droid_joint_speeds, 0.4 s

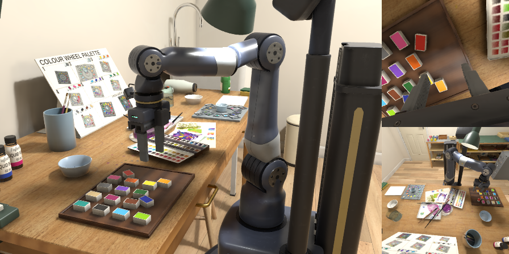R joints -49 10 76 0 95 58, 304 277 78, -1 -1 -100, -16 -99 1, 55. Torso joints 128. Base. Camera -57 970 402, 33 -89 -32, -94 -35 -1

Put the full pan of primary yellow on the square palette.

[-0.26, 0.19, -0.04, 0.00, -0.15, -0.12, 0.50, 0.000, 0.000, 0.000, 0.000]
